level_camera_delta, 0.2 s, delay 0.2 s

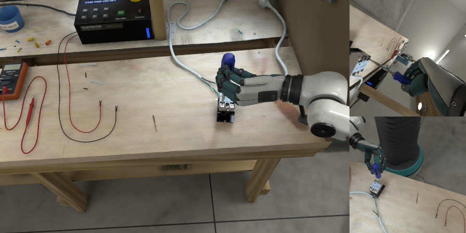R 100 563 466, -53 18 83, -83 7 -55, 21, tips 15 27 125, 21 63 126, 4 63 126, -13 63 121, -27 58 109. Camera 770, -5 85 53, 100 6 0

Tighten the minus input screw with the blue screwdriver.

R499503500499523500485t502525492i499487496m500494498r500498500l500499500
